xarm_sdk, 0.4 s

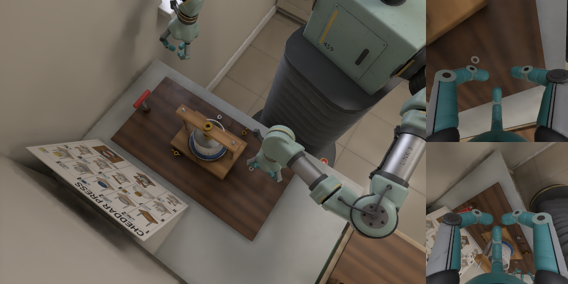R 401 -392 198, 26 -13 -96, -68 68 -28, 17, tips 0 -17 132, 14 9 132, -14 8 133. L 390 77 42, -2 2 -100, -94 -33 1, 38, tips 0 34 135, 21 -12 132, -20 -12 132. Base. Camera 705 174 1031, -22 -27 -94, -78 63 0
right.set_servo_cartesian([400.7, -392.4, 197.7, -163.9, 5.3, -133.4])
right.set_gripper_position(102)
right.move_thumb(0.0, -16.6, 132.5)
right.move_index(14.4, 8.6, 132.3)
right.move_middle(-14.0, 8.2, 132.6)
left.set_servo_cartesian([390.2, 76.8, 41.8, 179.4, 1.6, -70.7])
left.set_gripper_position(230)
left.move_thumb(0.0, 33.8, 135.5)
left.move_index(20.8, -12.1, 132.5)
left.move_middle(-20.5, -11.9, 132.4)
base.move(0.0, 0.0, 0.0)

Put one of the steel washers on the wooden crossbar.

right.set_servo_cartesian([400.7, -392.3, 197.7, -163.9, 5.3, -133.4])
right.set_gripper_position(103)
right.move_thumb(0.0, -16.9, 132.2)
right.move_index(13.9, 8.6, 132.4)
right.move_middle(-13.8, 8.7, 132.4)
left.set_servo_cartesian([403.1, 65.9, 41.8, 179.5, 0.9, -71.1])
left.set_gripper_position(151)
left.move_thumb(0.0, 22.9, 132.6)
left.move_index(16.8, -10.1, 132.5)
left.move_middle(-16.5, -9.9, 132.4)
base.move(-0.1, 0.0, 0.0)
